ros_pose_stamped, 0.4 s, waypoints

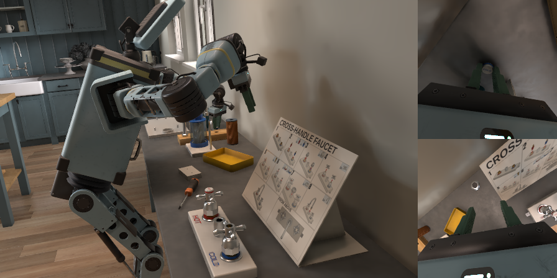R 466 -354 307, 29 -7 -96, -39 -92 -5, 56. L 552 496 20, -10 14 -99, -80 -60 0, 23. Base. Camera 53 -1506 570, 21 93 -29, 97 -24 -7
right_pose: {position: {x: 0.4658, y: -0.3544, z: 0.3072}, orientation: {x: 0.969, y: -0.199, z: 0.149, w: 0.006}}
right_gripper: {position: 0.0559}
left_pose: {position: {x: 0.5519, y: 0.4958, z: 0.0198}, orientation: {x: -0.891, y: 0.447, z: 0.076, w: 0.038}}
left_gripper: {position: 0.0234}
base: {forward: 0.0000, left: 0.0000, turn_left: 0.000}

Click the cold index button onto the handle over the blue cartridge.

left_pose: {position: {x: 0.5520, y: 0.4957, z: 0.0533}, orientation: {x: -0.891, y: 0.447, z: 0.076, w: 0.038}}
left_gripper: {position: 0.0002}
base: {forward: -0.0001, left: -0.0002, turn_left: 0.000}
